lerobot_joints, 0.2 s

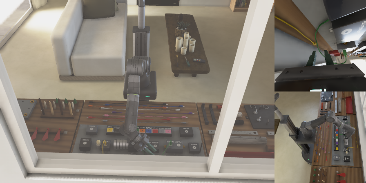R joints 4 66 61 65 57 66, 715 93 80, 28 74 -61, -94 35 0, 28. Torso joints 524. Base. Camera 1789 21 1422, -78 -2 -63, -3 100 0
{"j1.pos": 4.3, "j2.pos": 66.3, "j3.pos": 60.8, "j4.pos": 65.2, "j5.pos": 56.8, "j6.pos": 65.9, "grip.pos": 25, "t1.pos": 523.8, "forward.pos": 0.0, "left.pos": 0.0, "turn_left.pos": 0.0}

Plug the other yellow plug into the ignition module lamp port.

{"j1.pos": 4.6, "j2.pos": 68.8, "j3.pos": 60.6, "j4.pos": 70.5, "j5.pos": 54.4, "j6.pos": 63.2, "grip.pos": 25, "t1.pos": 523.9, "forward.pos": 0.0, "left.pos": -0.1, "turn_left.pos": 0.0}
